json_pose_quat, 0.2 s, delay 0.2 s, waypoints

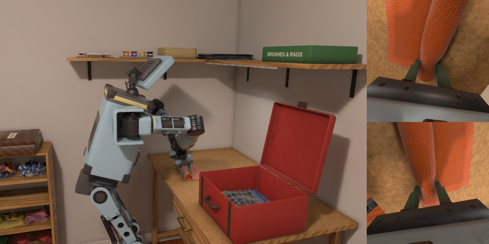R 411 29 25, 23 -1 -97, 97 -2 23, 39. L 422 209 24, 24 -1 -97, -97 1 -24, 40. Base. Camera -142 -1782 767, 27 94 -21, 96 -28 2
{"right": {"position": [0.411, 0.029, 0.025], "rotation": [0.083, 0.708, 0.696, 0.079], "gripper": 0.039}, "left": {"position": [0.422, 0.209, 0.024], "rotation": [0.084, -0.699, 0.704, -0.089], "gripper": 0.040}, "base": [0.000, 0.000, 0.000]}

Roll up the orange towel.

{"right": {"position": [0.412, 0.029, 0.025], "rotation": [0.097, 0.707, 0.695, 0.091], "gripper": 0.037}, "left": {"position": [0.423, 0.209, 0.023], "rotation": [0.099, -0.697, 0.702, -0.105], "gripper": 0.038}}
